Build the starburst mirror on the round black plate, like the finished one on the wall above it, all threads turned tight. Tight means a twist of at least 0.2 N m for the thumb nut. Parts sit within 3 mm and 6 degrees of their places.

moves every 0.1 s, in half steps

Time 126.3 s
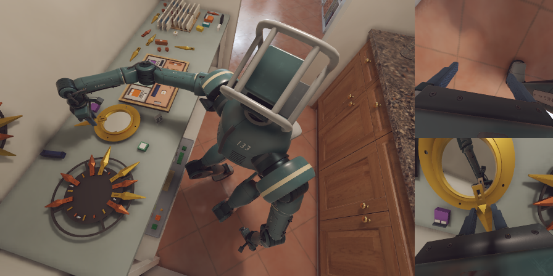C561 R376693368500600499535500406033e442646402 L582844249500600500449500586110e583714253

B545531577
B543530575
B540527569
B536524561
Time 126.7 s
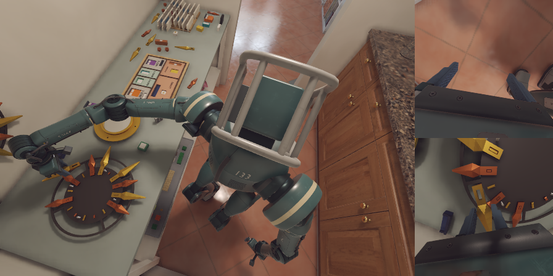C561 R366693307500600500555500416033e423646355 L593845237500600500432500573110e593714240

B531520551
B524515540
B515510526
B506504512
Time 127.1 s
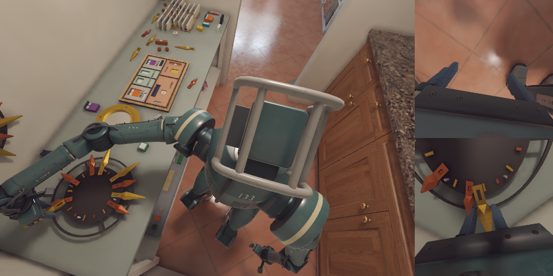C561 R366693272500600500565500424033e417646328 L600845231500600500423500564110e600714234

hold
hold
hold
hold
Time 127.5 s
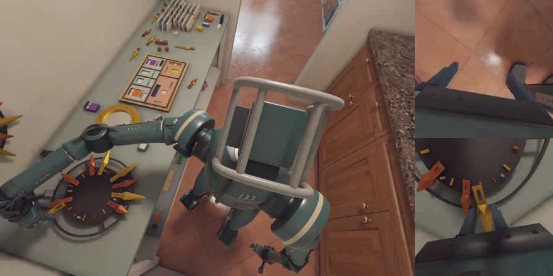C561 R366693272500600499565500424033e417646327 L601845231500600500423500564110e600714234

hold
hold
R503508501503500501500
R505520502503500503500
R505540502504500505500
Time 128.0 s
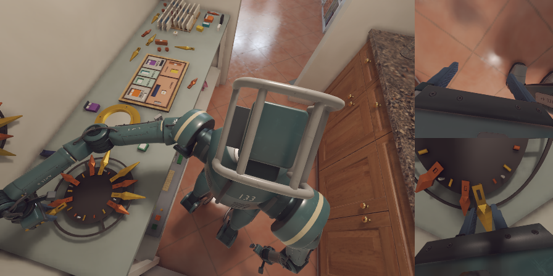C561 R367695272498600501565502424033e417647328 L601845231500600500423500564110e600714234

R503552503503500503500
R501548502
R500532500
R502514499
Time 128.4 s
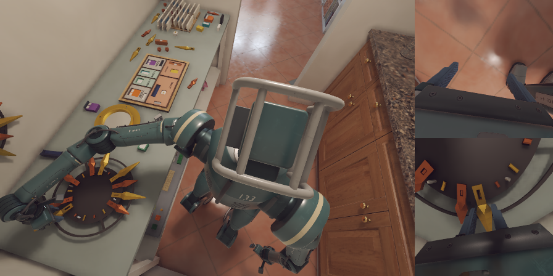C561 R367704272497600502565504424033e417650328 L601845231500600500423500564110e600714234

hold
R500500500
hold
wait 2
R500500500503502501500
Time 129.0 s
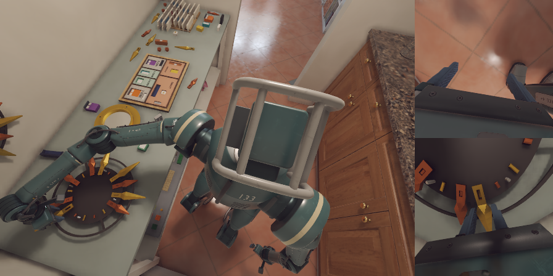C561 R367704272497600503565504424033e417651328 L601845231500600500423500564110e600714234

R500502500
R498506501
R499510503
R500512500
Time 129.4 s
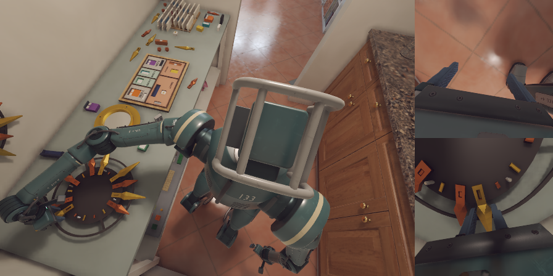C561 R367706272497600504564505423033e417651328 L601845231500600500423500564110e600714234

R500508500
R500506500500500500510
hold
hold
